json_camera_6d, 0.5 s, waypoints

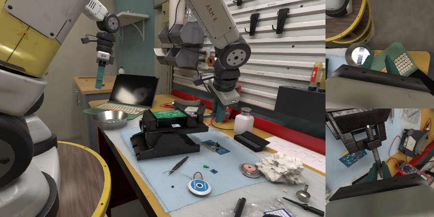R 193 27 661, 8 67 74, -25 -70 66, 17. L -284 -105 830, -23 95 22, -30 -28 91, 39. Camera 299, 3 -96 -29
{"right": {"position": [0.193, 0.027, 0.661], "rotation": [-0.964, 0.241, -0.116, -0.255, -0.702, 0.665], "gripper": 0.017}, "left": {"position": [-0.284, -0.105, 0.830], "rotation": [-0.926, -0.142, -0.349, -0.300, -0.284, 0.911], "gripper": 0.039}}

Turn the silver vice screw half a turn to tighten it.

{"right": {"position": [0.194, 0.031, 0.660], "rotation": [-0.935, 0.294, -0.197, -0.308, -0.399, 0.864], "gripper": 0.001}, "left": {"position": [-0.284, -0.105, 0.831], "rotation": [-0.926, -0.142, -0.349, -0.300, -0.284, 0.911], "gripper": 0.039}}
